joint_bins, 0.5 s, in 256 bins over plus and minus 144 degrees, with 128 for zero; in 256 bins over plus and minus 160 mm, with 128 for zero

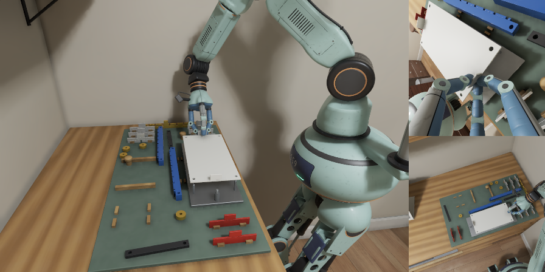R joints 34 39 104 37 64 28, 396 -126 932, -2 63 -78, 0 -78 -63, 2, tips 0 -13 146, 6 5 146, -4 5 147. Torso joints 308. Base. Camera 524 690 1353, -14 -87 -47, -99 15 2

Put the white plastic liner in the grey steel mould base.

128 129 128 128 127 127 43 128 128 128 128 128 128 128 128 128 128 128 128 128
